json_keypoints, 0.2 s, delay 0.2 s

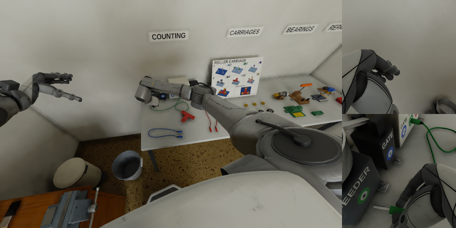R 757 -104 41, 52 30 -80, -8 -92 -39, 2, tips 18 37 122, 19 62 124, 7 49 67, -11 46 60. L 617 200 388, 36 -69 -63, -93 -27 -24, 104, tips 9 10 133, 25 -112 135, 7 -113 135, -11 -113 131. Base. Camera 127 -27 677, 58 -24 -78, -37 -93 0
{"right": {"points": [695.2, -140.1, 137.6, 758.3, -94.3, 45.8, 756.5, -114.3, 37.2], "thumb": [17.5, 37.4, 121.7], "index": [19.1, 62.0, 123.6], "middle": [7.0, 48.8, 67.4], "ring": [-11.0, 46.4, 60.4]}, "left": {"points": [573.8, 282.4, 462.9, 559.4, 183.0, 372.7, 674.8, 216.3, 402.5], "thumb": [8.8, 9.9, 133.1], "index": [24.9, -112.5, 134.8], "middle": [6.5, -112.5, 135.3], "ring": [-11.4, -113.2, 131.3]}, "base": [0.0, 0.0, 0.000]}

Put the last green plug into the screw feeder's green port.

{"right": {"points": [696.0, -132.6, 134.4, 762.8, -94.8, 41.7, 758.2, -112.4, 33.3], "thumb": [17.5, 42.8, 119.8], "index": [20.3, 56.2, 120.8], "middle": [7.1, 48.8, 67.4], "ring": [-11.0, 46.5, 60.4]}, "left": {"points": [573.8, 282.3, 462.8, 559.4, 183.0, 372.6, 674.8, 216.1, 402.5]}}
